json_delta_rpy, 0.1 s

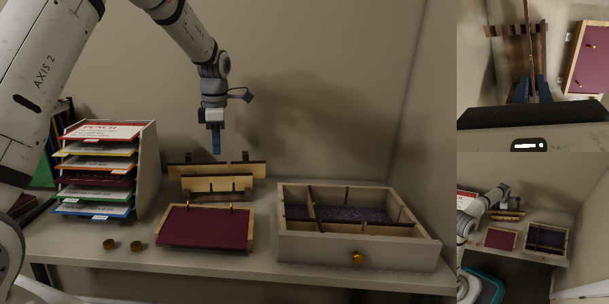R 645 -26 149, -1 0 -100, -91 -41 1, 16. Camera -34 -350 459, 85 36 -39, 38 -92 -2

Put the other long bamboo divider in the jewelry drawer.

{}
